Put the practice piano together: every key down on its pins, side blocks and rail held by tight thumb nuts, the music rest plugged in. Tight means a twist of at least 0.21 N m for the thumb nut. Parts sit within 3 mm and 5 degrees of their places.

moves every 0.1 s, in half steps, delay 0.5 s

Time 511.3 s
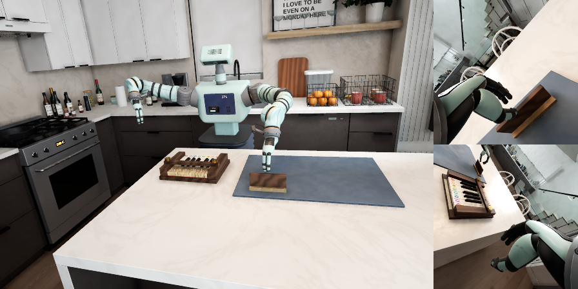C519 R389582602500600499518499402037t513514604i520564605m505564605e372544700 L538612490499600500526500597019t513476604i520445606m506445605e573563580

hold
hold
R501496504
hold
L501498504
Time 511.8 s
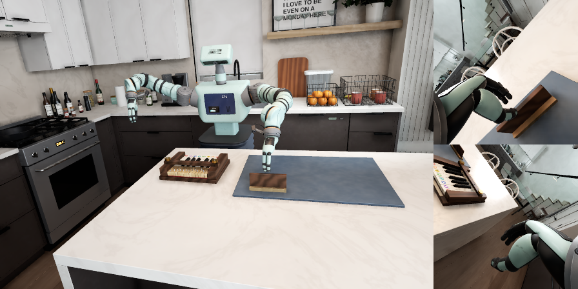C519 R380584615500600499498499400037t513514604i520564605m505564605e376540712 L538611490500600500526500597019t513476604i520445606m506445605e572563580

L502508506
L503520510502498499500
L503526510
L502526506
L501524504
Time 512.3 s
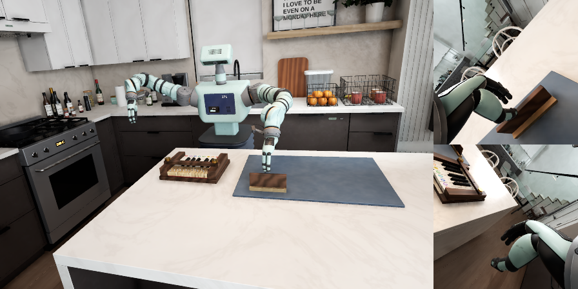C519 R380585615499600500498500400037t513514604i520564605m505564605e377540712 L538611490500600500526500597019t513476604i520445606m506445605e572563580

L501518504
L501508504
hold
hold
Lt500497500i500504500m500503500
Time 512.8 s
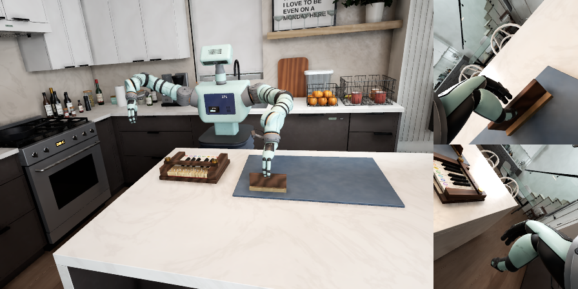C519 R380585615499600500498500400037t513514604i520564605m505564605e377540712 L538619491500600501525499597019t513476604i520445606m506445605e573566580

Lt500495500i500506500m500505500
Li500506500m500505500
Lt500496500i500506500m500505500
Lt500496500i500506500m500505500
Lt500501500i500504500m500505500
Lt500497499i500503499m500501499
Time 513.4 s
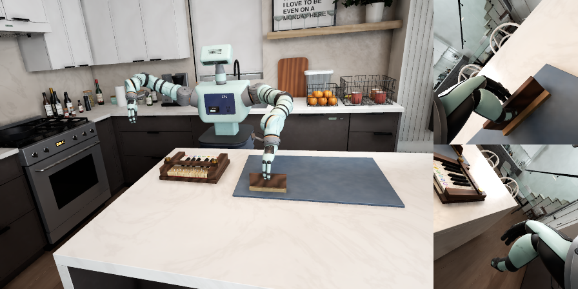C519 R380585615499600500498500400037t513514604i520564605m505564605e377540712 L538620491500600501525499597014t513474604i520447606m506447605e573567580

Lt500491497i499504498m499502498
Lt501484495i499505497m499504497
Lt501485495i499506497
Li498507497m500506497
Li498508497
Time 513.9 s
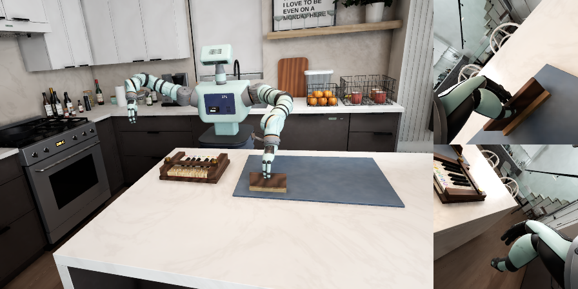C519 R380585615499600500498500400037t513514604i520564605m505564605e377540712 L538620491500600501525500597008t513473605i520453606m506453606e573567580

hold
hold
L501488502
L501476502
L501466504
L501460504
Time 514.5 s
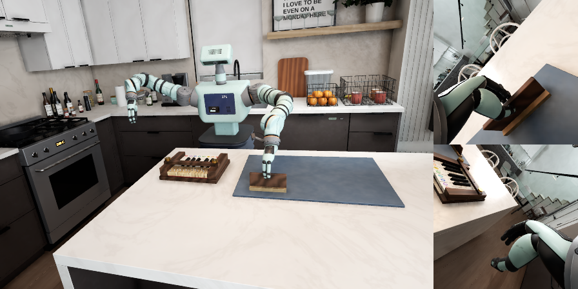C519 R380585615499600500498500400037t513514604i520564605m505564605e377540712 L538620491500600501525499597005t513470604i520453605m506452605e573567580

L501460504
L503468503
L502480501
hold
hold
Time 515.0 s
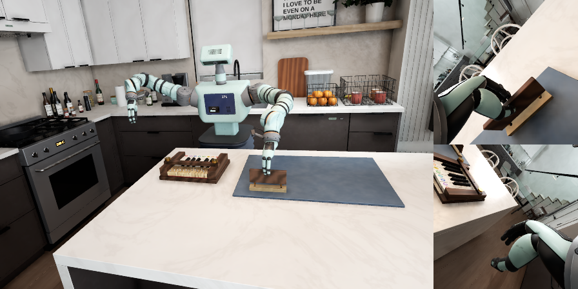C519 R380585615499600500498500400037t513514604i520564605m505564605e377540712 L538614491500600500525500597005t513470604i520453605m506452605e574564581

L501496504
hold
hold
L499482504e494486500
L492464509
L478454517
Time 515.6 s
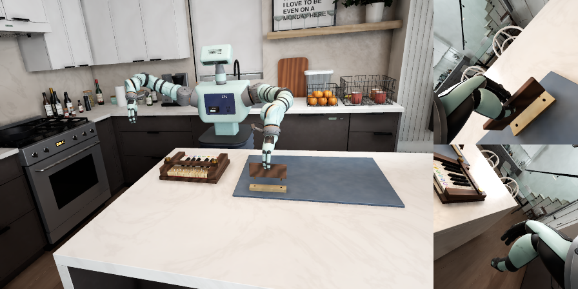C519 R380585615499600500498500400037t513514604i520564605m505564605e377540712 L538610491500600501525499597005t513470604i520453605m506452605e574562581

L460452528
L443458540
L428464546
L417476552502502499500
L412488555
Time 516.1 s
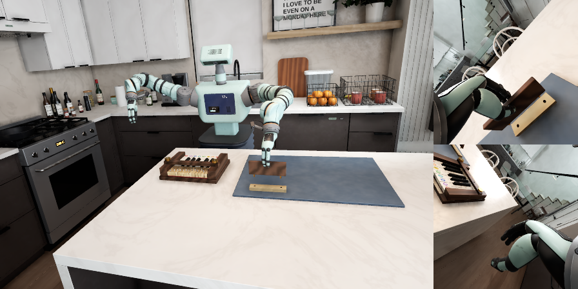C519 R380585615499600500498500400037t513514604i520564605m505564605e377540712 L536605492500600500525500597005t513470604i520453605m506452605e574558581

L412494555
L414496555
L416498556e460482497
L415496557e451478498
L415496557e445484498
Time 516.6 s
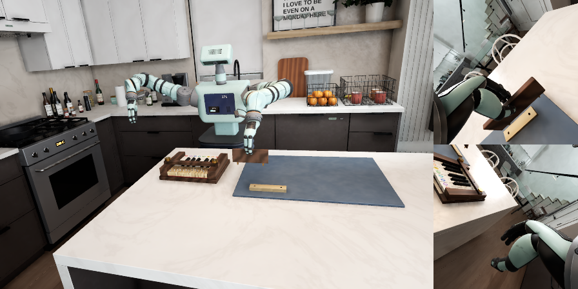C519 R380585615499600500498500400037t513514604i520564605m505564605e377540712 L517597503501600501525499597005t513470604i520453605m506452605e572551582

L414498555502502499500
L414496555
L414498555t502486496m499506498
L418496554
L423496550
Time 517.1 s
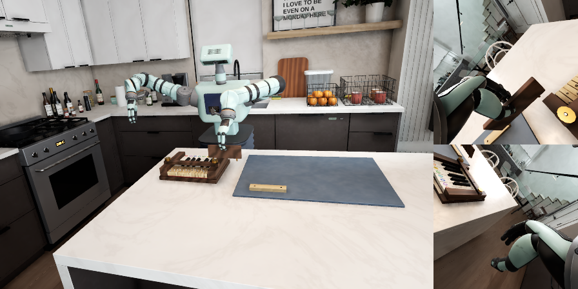C519 R380585615499600500498500400037t513514604i520564605m505564605e377540712 L493597518501600501525499597005t513470604i520453605m506452605e560546581

L436504544
L450510536
R504496501 L471516521
L488520510
L499514504
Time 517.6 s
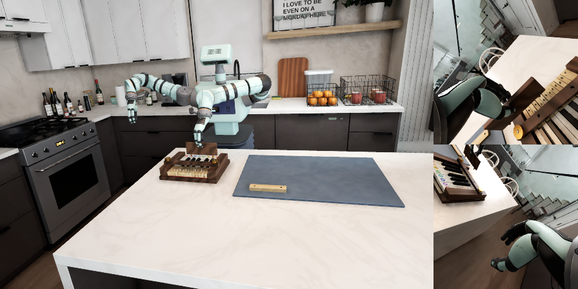C519 R379585615499600500498500400037t513514604i520564605m505564605e377539712 L469597532501600501526498596005t513470605i520453605m505452605e543544582

hold
hold
hold
hold
hold
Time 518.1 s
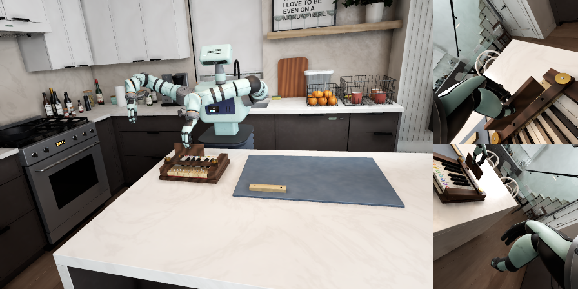C519 R379585615499600500498500400037t513514604i520564605m505564605e376539712 L459602539501600501526498597005t513470605i520452605m505452606e536546583

L504496499
hold
L504496501
L505496503
hold
L503498503
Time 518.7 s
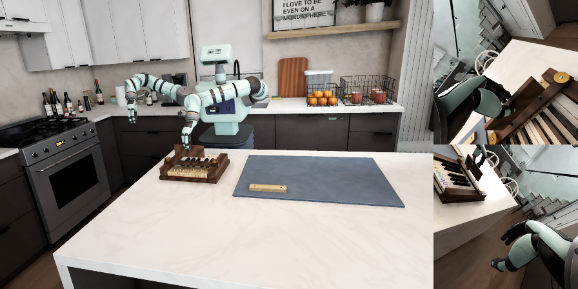C519 R379585615499600500498500400037t513514604i520564605m505564605e376539712 L459602538501600501526498596005t513470605i520452605m505452606e536546583

L503504503501504498500
L505510503503506495500
L504508501
hold
hold
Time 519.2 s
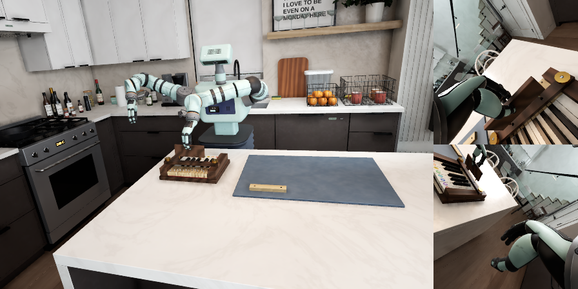C519 R379585615499600500498500400037t513514604i520564605m505564605e376539712 L459602538501600501526498596005t513470605i520452605m505452606e537546583

L503496503
hold
hold
hold
L501498502
L501502504
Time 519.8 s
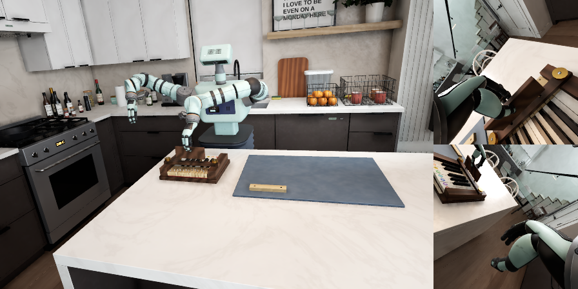C519 R379585615499600500498500400037t513514604i520564605m505564605e376539712 L460604538503600503529497596005t513470605i520452605m505452606e536547583

L503502503
L504502501
L502502501
L502502501
hold
hold
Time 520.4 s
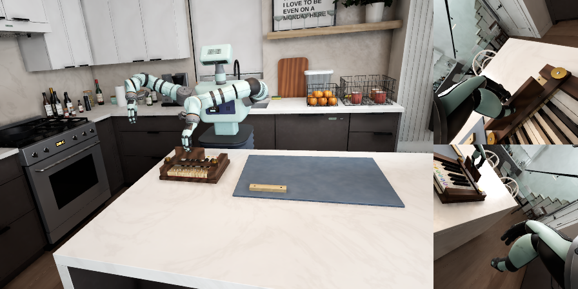C519 R379585615499600500498500400037t513514604i520564605m505564605e376539712 L459605539503600503529497596005t513470605i520452605m505452606e536548583

hold
hold
L502492501
L503484503
hold
L503492503
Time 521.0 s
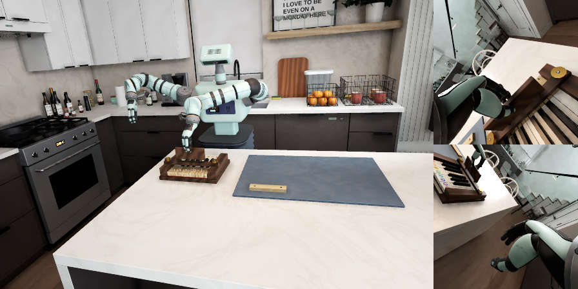C519 R379585615499600500498500400037t513514604i520564605m505564605e376539712 L459605539503600503529497596005t513470605i520453605m505452605e536548583

hold
hold
hold
L502498499498500501500
L502500499498500499500
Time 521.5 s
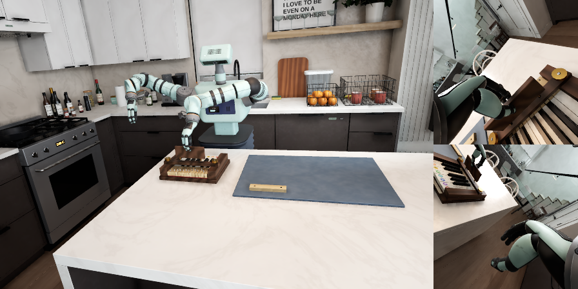C519 R379585615499600500498500400037t513514604i520564605m505564605e376539712 L459603539503600503529497596005t513470605i520452605m505452605e536547583

hold
hold
hold
hold
hold
L504502501
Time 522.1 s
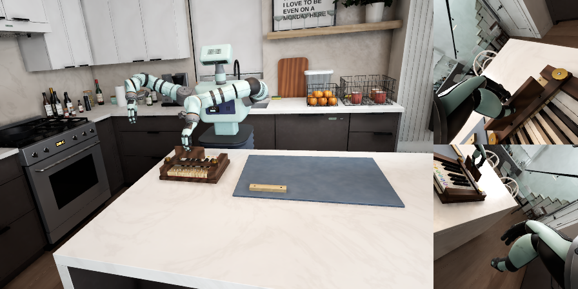C519 R379585615499600500498500400037t513514604i520564605m505564605e376539712 L459604539504600502529497596005t513470605i520452605m505452605e536547583

L504506501501498502500t502486494i499507498m500506497
L503506503
L503504503
hold
hold
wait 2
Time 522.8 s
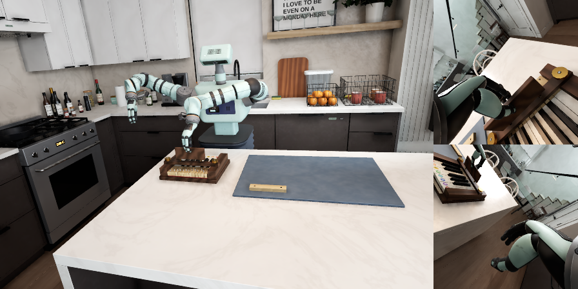C519 R379585615499600500498500400037t513514604i520564605m505564605e376539712 L459605538503600502528497596005t513470604i520452606m505452605e536548583

hold
L502500501
L502504501
L502504501
L505504503
L505504503
L502504501
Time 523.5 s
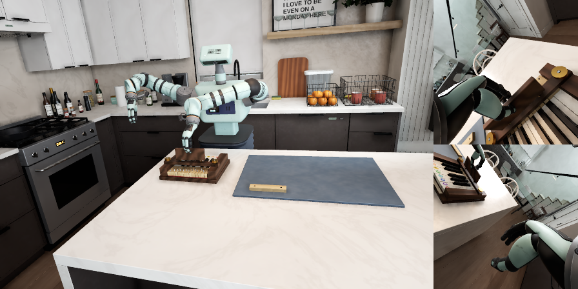C519 R379585615499600500498500400037t513514604i520564605m505564605e376539712 L459606538503600502528497596005t513470604i520452606m505452605e536549583

hold
hold
Lt501489497i498506498m500505498
Lt500496499i499502499m500502499
Lt500501500i500499500m500499500
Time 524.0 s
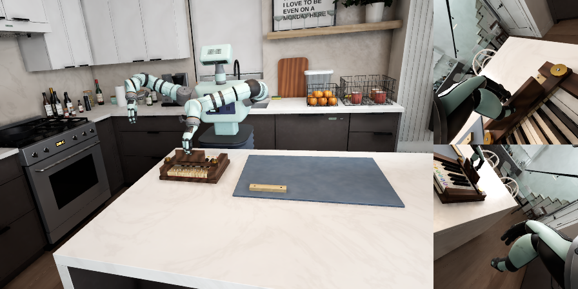C519 R379585615499600500498500400037t513514604i520564605m505564605e376539712 L459608538503600502528497596005t513470604i520452606m505452605e536550582

Lt500501500i501498500m500498500
Lt500502500i500498500m500498500
Lt500502500i500497500m500497500
Lt500505500i500494500m500495500
hold
Lt500502500
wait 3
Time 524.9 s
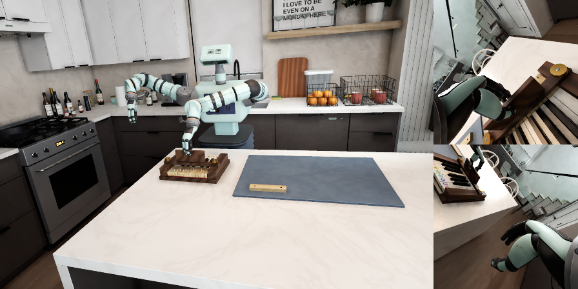C519 R379585615499600500498500400037t513514604i520564605m505564605e376539712 L459608538503600502528497596012t513473604i520449606m506449605e536550582

L505478503e495484504
L507456504
L521436506498502501500
L538426510
L565428514500504500500
R504496501500500500500 L583434519502506499500
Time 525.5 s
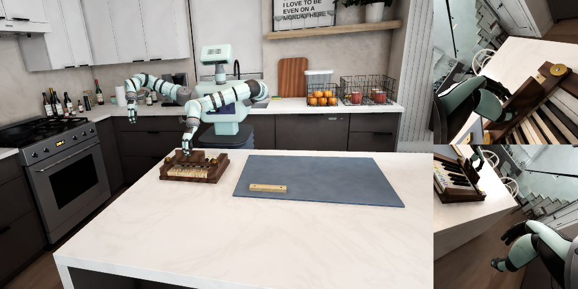C519 R379585615499600500498500400037t513514604i520564605m505564605e376539712 L459608538503600502528497596019t513476604i521445606m506445605e536548583

L596446520502506499500
L602458520502506499500
L605470523502506499500
L607480524502508499500
L609488524502508499500
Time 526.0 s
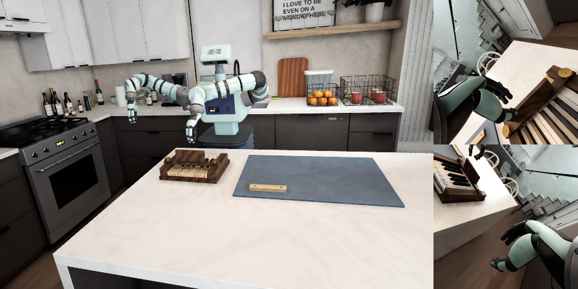C519 R379585615500600500498500400037t513514604i520564605m505564605e376539712 L470591541503600501530499595019t513476604i521445606m506445605e551537584

L609492522502506501500
L609496522502506501500
L611498523502508499500
L609498524500508500500
L609498524500508500500
